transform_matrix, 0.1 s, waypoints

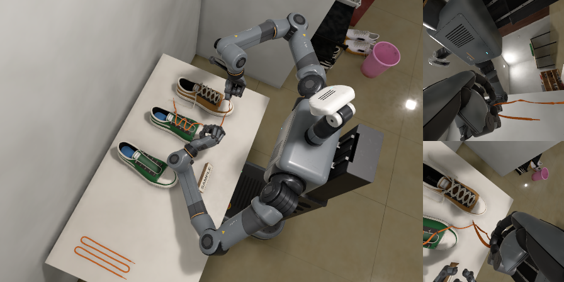R 369 -119 263, -9 67 -73, -31 -72 -62, 0, tips 17 39 107, 24 51 109, 6 45 64, -14 43 56. L 384 -20 200, 12 -99 -7, 86 14 -50, 3, tips 17 -32 107, 25 -60 109, 6 -44 75, -13 -40 66. Base. Camera 324 526 1452, 3 -35 -93, -92 -38 11
right matrix: 0.946 -0.310 -0.089 0.369 -0.172 -0.718 0.674 -0.119 -0.273 -0.623 -0.733 0.263; gripper: 0.000; thumb: 0.017 0.039 0.107; index: 0.024 0.051 0.109; middle: 0.006 0.045 0.064; ring: -0.014 0.043 0.056
left matrix: -0.505 0.855 0.118 0.384 -0.003 0.135 -0.991 -0.020 -0.863 -0.500 -0.066 0.200; gripper: 0.003; thumb: 0.017 -0.032 0.107; index: 0.025 -0.060 0.109; middle: 0.006 -0.044 0.075; ring: -0.013 -0.040 0.066
base: 0.000 0.000 0.000

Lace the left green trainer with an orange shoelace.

right matrix: 0.965 0.016 -0.262 0.368 0.210 -0.644 0.736 -0.072 -0.157 -0.765 -0.625 0.262; thumb: 0.018 0.045 0.104; index: 0.023 0.044 0.105; ring: -0.013 0.042 0.057
left matrix: -0.505 0.855 0.118 0.385 -0.003 0.135 -0.991 -0.020 -0.863 -0.501 -0.066 0.200; thumb: 0.018 -0.032 0.107; index: 0.025 -0.060 0.108
